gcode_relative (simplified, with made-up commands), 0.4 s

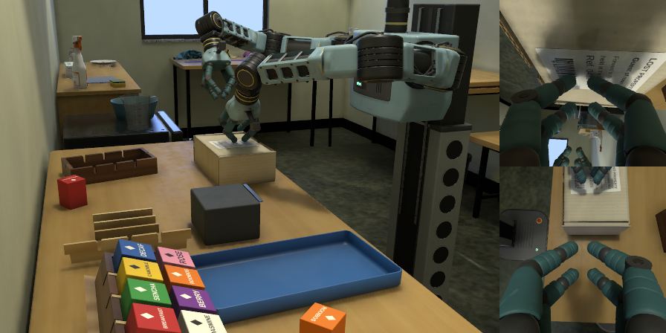R 502 -195 983, -1 52 -85, 100 5 2, 9, tips 19 -13 131, 19 13 131, -19 13 131, -19 -13 131. L 510 -11 904, -1 -58 -82, 100 6 -5, 12, tips 18 13 130, 19 -15 131, -19 -15 131, -19 15 131. Base. Camera 915 1275 1234, -31 -90 -30, -95 32 1

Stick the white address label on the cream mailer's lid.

T1 G91 G1 X0.4 Y0.0 Z-0.2
T2 G91 G1 X-5.5 Y-0.3 Z26.4 A0.3 B-6.5 C0.0 S15.6
T2 M100 (thumb) -0.2 1.3 0.9
